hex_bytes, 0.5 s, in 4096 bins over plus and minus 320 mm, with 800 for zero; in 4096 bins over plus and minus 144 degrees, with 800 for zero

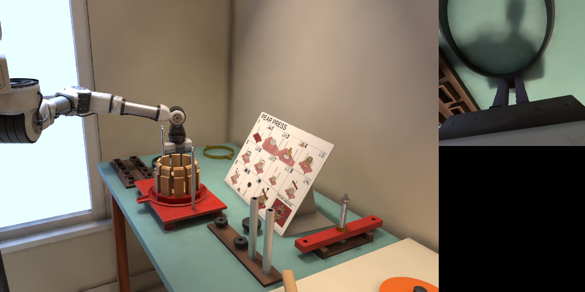R -159 575 1389, 0 100 1, 91 -1 42, 13. Base. Camera 1349, 1 32 95, 100 -2 0

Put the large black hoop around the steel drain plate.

6308255D57FF8008DAFFF800800800
